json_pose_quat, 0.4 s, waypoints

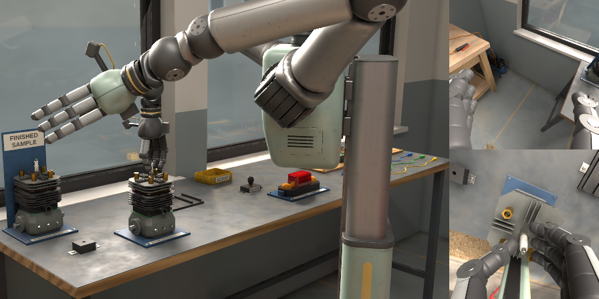R 508 -236 221, 0 0 -100, -17 -99 0, 16, tips 0 -18 145, 23 16 146, 0 16 147, -23 16 147. L 470 420 469, 86 -7 -50, -8 -100 0, 126, tips 0 76 145, 23 -74 147, 0 -74 147, -23 -74 147. Base. Camera -1 1462 661, 16 -96 -22, -99 -17 1
{"right": {"position": [0.508, -0.236, 0.221], "rotation": [0.001, -0.996, 0.086, -0.002], "gripper": 0.016, "thumb": [0.000, -0.018, 0.145], "index": [0.023, 0.016, 0.146], "middle": [0.000, 0.016, 0.147], "ring": [-0.023, 0.016, 0.147]}, "left": {"position": [0.470, 0.420, 0.469], "rotation": [0.021, 0.865, -0.035, 0.500], "gripper": 0.126, "thumb": [0.000, 0.076, 0.145], "index": [0.023, -0.074, 0.147], "middle": [0.000, -0.074, 0.147], "ring": [-0.023, -0.074, 0.147]}, "base": [0.000, 0.000, 0.000]}

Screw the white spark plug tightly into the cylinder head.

{"right": {"position": [0.509, -0.235, 0.220], "rotation": [-0.001, -0.943, -0.332, -0.002], "gripper": 0.003, "thumb": [0.000, -0.012, 0.145], "index": [0.023, 0.009, 0.146], "middle": [0.000, 0.009, 0.147], "ring": [-0.023, 0.008, 0.147]}, "left": {"position": [0.470, 0.420, 0.470]}}
